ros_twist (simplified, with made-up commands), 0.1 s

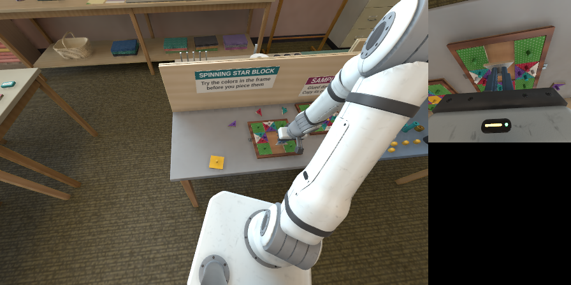R 492 -43 73, 25 8 -96, -29 96 0, 9. Base. Camera -10 168 736, 52 14 -84, 25 -97 0

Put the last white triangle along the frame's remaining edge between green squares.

twist: {linear: {x: -0.048, y: -0.005, z: -0.070}, angular: {x: 0.00, y: 0.00, z: 0.00}}
gripper: {position: 0.000}
cmd_vel: {linear: {x: 0.000, y: 0.000}, angular: {z: 0.00}}
